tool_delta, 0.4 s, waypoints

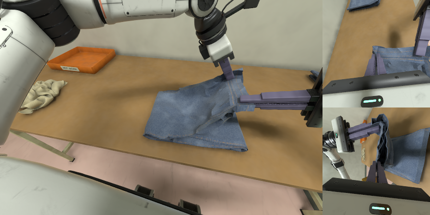R 234 212 214, -82 42 38, 38 91 -18, 5. L 247 212 351, 64 76 9, -5 16 -98, 6. Base. Head 15 48. Camera 1184, 0 74 67, 100 0 0

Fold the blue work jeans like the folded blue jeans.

R506546493503496498495 L495510548502497500499 B500500500 E499500
